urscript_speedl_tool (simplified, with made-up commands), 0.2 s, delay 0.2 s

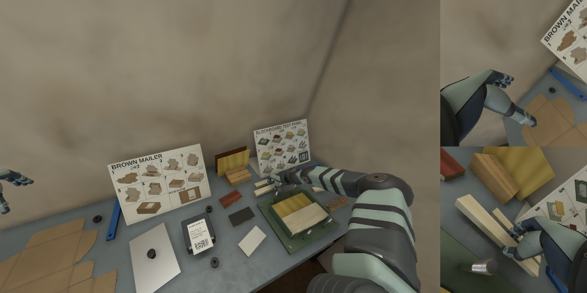R 292 673 520, -1 100 0, -37 0 93, 19, tips 13 23 104, 21 54 106, 6 55 105, -8 34 49. L -574 360 248, 0 100 0, 38 0 -93, 81, tips 13 10 103, 18 -89 104, 3 -89 105, -11 -90 102. Base. Head -22 37. Camera 718, 0 61 80, 100 0 0

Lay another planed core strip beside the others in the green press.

right: speedl(in_tool([-0.009, -0.054, -0.194, 0.00, 0.00, 0.00]), a=5)
right: rq_move(240)
right: set_thumb([0.000, 0.000, 0.000])
right: set_index([0.000, 0.000, 0.000])
right: set_middle([0.000, 0.000, 0.000])
right: set_ring([0.000, 0.000, 0.000])
left: speedl(in_tool([0.000, 0.000, 0.000, 0.00, 0.00, 0.00]), a=5)
left: rq_move(0)
left: set_thumb([0.000, 0.000, 0.000])
left: set_index([0.000, 0.000, 0.000])
left: set_middle([0.000, 0.000, 0.000])
left: set_ring([0.000, 0.000, 0.000])
set_base([0.000, 0.000, 0.00])
set_head([0.00, 0.00])
